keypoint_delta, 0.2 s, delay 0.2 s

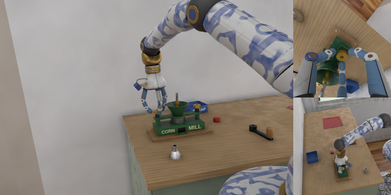R 22 260 855, 4 100 0, -27 1 96, 38, tips 0 -27 146, 24 14 147, -23 14 147. Base. Camera 369, -2 23 97, 100 8 0

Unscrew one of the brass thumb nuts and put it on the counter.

R500499500497500514502500486t500506501i492496500m507496500 B500500500
